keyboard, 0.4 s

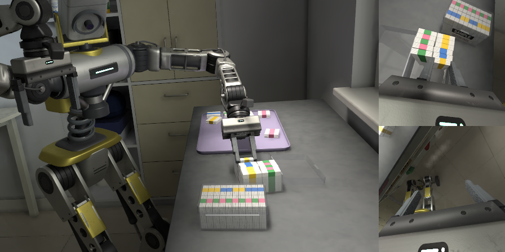R -312 210 770, 0 100 0, -57 0 -82, 110. L 123 450 979, 3 70 -71, -100 0 -4, 37. Base. Camera 518, -3 33 94, 100 8 0

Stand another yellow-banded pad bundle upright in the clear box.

L> d1 z21
